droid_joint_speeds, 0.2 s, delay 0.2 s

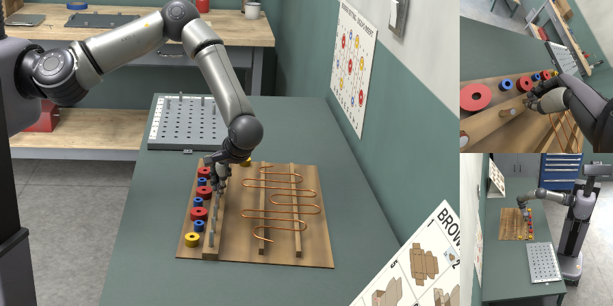R joints 131 43 -77 98 -115 85 8, 163 -495 44, 0 0 -100, 72 70 0, 4, tips 12 30 105, 20 46 106, 6 46 106, -8 34 55. Torso joints 775. Base. Camera -938 -889 689, 86 29 -43, 34 -94 4

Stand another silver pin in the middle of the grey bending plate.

[0.04, -0.09, -0.09, 0.03, -0.02, 0.08, 0.03, 1.00, -0.003, -0.004, 0.005, 0.000, 0.001, -0.005, 0.000, 0.000, 0.000, 0.000, 0.000, 0.000, 0.000, 0.000, 0.000, 0.00]
